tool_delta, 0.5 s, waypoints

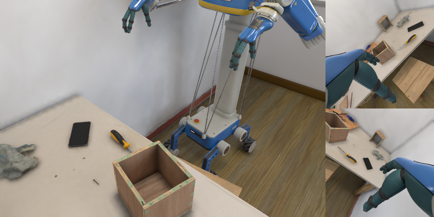R -102 348 1069, 0 100 0, -74 0 -67, 96, tips 15 -12 123, 21 106 124, 4 106 125. L 273 360 765, 0 100 0, 74 0 67, 96, tips 15 12 123, 21 -106 124, 4 -106 125. Base. Camera 1443, 0 59 81, 100 0 0

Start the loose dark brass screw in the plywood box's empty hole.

R500504502500500500500 L500496502500500500500 B591530530
